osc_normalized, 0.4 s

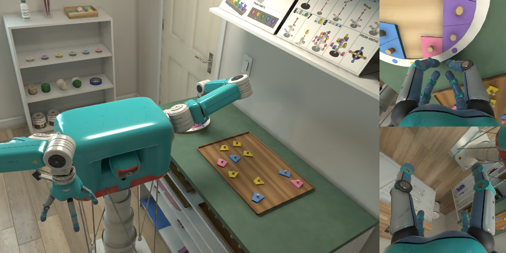R 340 -245 323, 0 0 -100, 0 100 0, 126, tips 0 -73 123, 72 0 123, 0 72 123, -72 0 123. L -230 563 71, -1 0 -100, -42 91 1, 21, tips 0 17 123, 17 0 123, 0 -17 123, -17 0 123. Base. Camera 1044 -318 1094, -69 44 -57, 48 87 9

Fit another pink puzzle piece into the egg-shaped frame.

[0.000, 0.000, 0.000, 0.000, 0.000, 0.000, -1.00, 0.000, 0.000, 0.000, 0.000, 0.000, 0.000, 0.000, 0.000, 0.000, 0.000, 0.000, 0.000, 0.626, 0.239, 0.048, -0.005, -0.001, 0.299, 0.67, 0.000, 0.000, 0.000, 0.000, 0.000, 0.000, 0.000, 0.000, 0.000, 0.000, 0.000, 0.000, 0.000, 0.000, 0.000]
